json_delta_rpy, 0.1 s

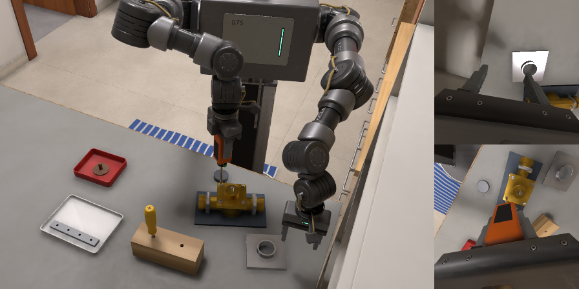R 464 -74 234, 0 0 -100, 84 55 0, 42. L 680 151 133, 0 0 -100, -21 -98 0, 72. Base. Camera 1359 -41 1094, -73 -4 -69, -9 100 3

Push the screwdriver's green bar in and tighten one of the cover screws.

{"right": {"position": {"x": -0.4, "y": -1.0, "z": -0.4}, "grip": 0.26}}
